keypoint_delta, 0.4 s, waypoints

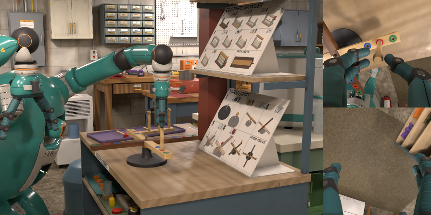R -355 232 1070, 0 100 0, 65 1 76, 126, tips 0 -75 146, 12 74 147, -12 74 147. L -1 279 1412, -1 100 6, 2 6 -100, 25, tips 0 22 145, 12 -20 146, -12 -21 147. Base. Camera 470, 0 16 99, 100 0 0

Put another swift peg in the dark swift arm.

R500500500i500500500m500500500 L492470578501499502501500493t500499500i500500500m500499500 B500500500
